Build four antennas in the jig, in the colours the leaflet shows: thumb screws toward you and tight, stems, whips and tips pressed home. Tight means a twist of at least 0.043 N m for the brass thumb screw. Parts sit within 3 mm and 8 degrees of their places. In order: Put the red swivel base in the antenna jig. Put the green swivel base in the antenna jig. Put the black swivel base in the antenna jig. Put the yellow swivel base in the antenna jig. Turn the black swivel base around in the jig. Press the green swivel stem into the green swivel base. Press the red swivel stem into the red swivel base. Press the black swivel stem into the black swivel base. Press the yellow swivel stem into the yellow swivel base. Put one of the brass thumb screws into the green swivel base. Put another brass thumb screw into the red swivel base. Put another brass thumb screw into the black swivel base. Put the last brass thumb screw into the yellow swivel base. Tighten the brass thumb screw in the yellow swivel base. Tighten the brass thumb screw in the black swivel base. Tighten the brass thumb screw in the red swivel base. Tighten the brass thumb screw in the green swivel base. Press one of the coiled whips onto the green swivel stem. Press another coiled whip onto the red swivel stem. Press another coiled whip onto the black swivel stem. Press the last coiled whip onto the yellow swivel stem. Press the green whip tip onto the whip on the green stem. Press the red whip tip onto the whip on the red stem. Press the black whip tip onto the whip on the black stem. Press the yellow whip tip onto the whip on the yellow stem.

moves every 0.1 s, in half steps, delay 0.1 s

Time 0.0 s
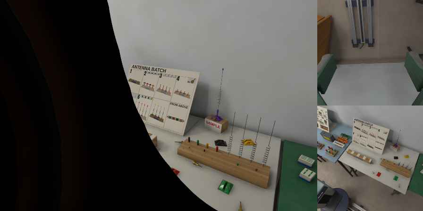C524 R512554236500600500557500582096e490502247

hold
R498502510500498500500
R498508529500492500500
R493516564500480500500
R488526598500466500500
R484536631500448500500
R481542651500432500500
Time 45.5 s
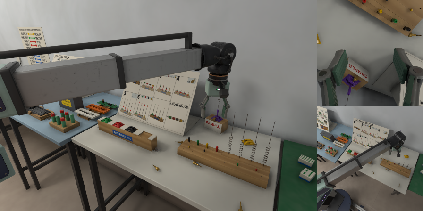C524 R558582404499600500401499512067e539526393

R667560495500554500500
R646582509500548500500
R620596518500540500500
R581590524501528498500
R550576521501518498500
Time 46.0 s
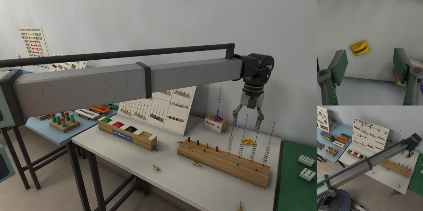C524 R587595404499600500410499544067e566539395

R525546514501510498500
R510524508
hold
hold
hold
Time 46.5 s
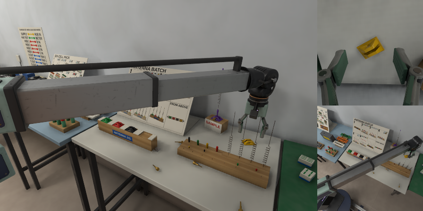C524 R591602407500600500413500549067e569544397

hold
hold
R500500500
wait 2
R502504505499514497473
R505508508500530494500
R510512514503560486500
R511516515506584479500
R513518518510606474500
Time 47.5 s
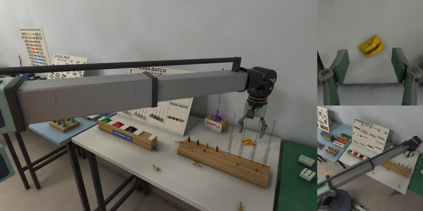C524 R592604408504600500424503564043e567546398

R511520517513616471500
R511522515517614472500
R509524510518602475500
R506528507516576480500
R503530503511550487500
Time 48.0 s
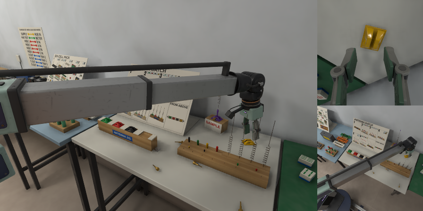C524 R594607411520598500480504598040e560550400

R501532503
R500532500
R500526500
R500516500500500500481
hold
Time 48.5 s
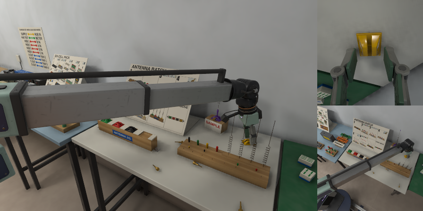C524 R595613411526597500502500600040e558556401

hold
hold
hold
hold
hold
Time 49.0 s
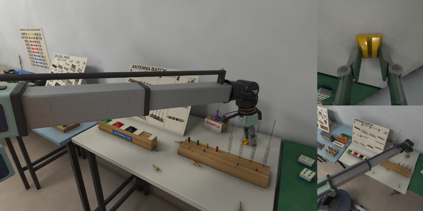C524 R595614411526597500501500600027e558556401

R500502500500500500492
hold
R500502500
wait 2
R500486500
R496466500
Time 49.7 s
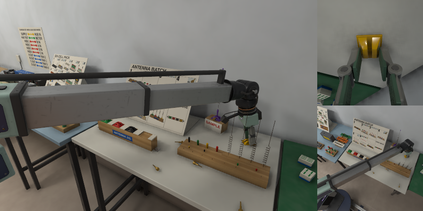C524 R595613411526597500501500600026e558556401

R481442499500504500504
R455424500499506502500
R415420500499512504490
R377422498500516504490
R347436497500522506500
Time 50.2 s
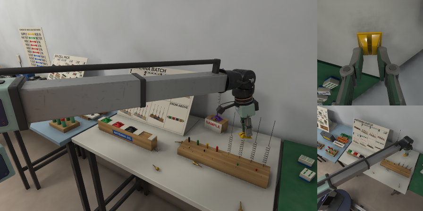C524 R587602411525597498505500600021e553547401

R332446496500524506510
R327458498499526508508
R324466497497528507500
R328472497497528507500
R370480498498522506500
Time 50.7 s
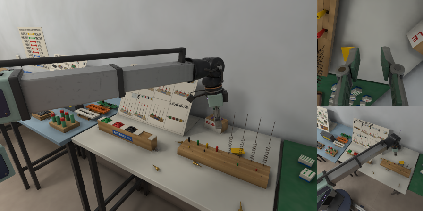C524 R552592410520598494523501597021e519536402

hold
R470496499
hold
hold
R503484499500506500539
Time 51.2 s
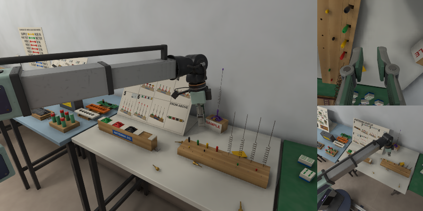C524 R542590410518598492529502596021e511535402

R508470495497514501500
R529456485494530500500
R552456475489548500500
R580468464484570498500
R596486455480588497500
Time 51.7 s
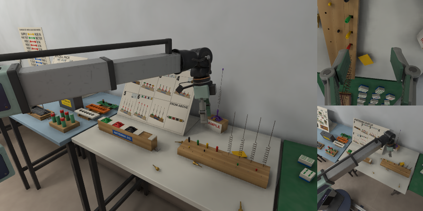C524 R547584408516598486544505589060e515530403

R605508450473600492500
R607526449471608487500
R602548451467608479500
R592566456465604474500
R571586465466592472500
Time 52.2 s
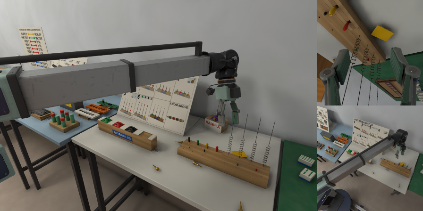C524 R566588399505592462591512541060e539533408

R551596472469580473500
R531586482476558478500
R515568489484538485500
R506544496
hold
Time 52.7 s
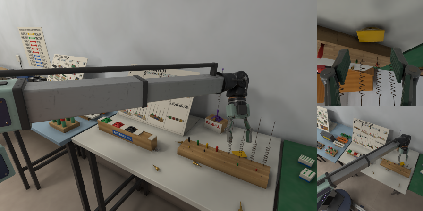C524 R575604394497584446600500495060e555554413

hold
hold
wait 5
R499510497500500500495
R500522496
R498534493500498500500
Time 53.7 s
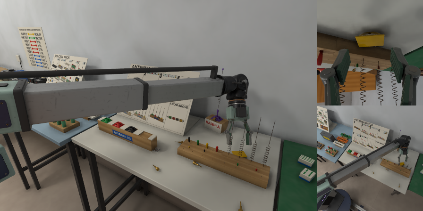C524 R575605394497584446600500494060e555555413

R499540491
R499538491500496500500
R501534492
R500524494
hold
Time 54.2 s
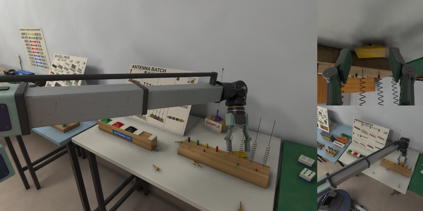C524 R575613392498584445600500496055e554562412

hold
hold
R500502500500500500486
hold
hold
hold
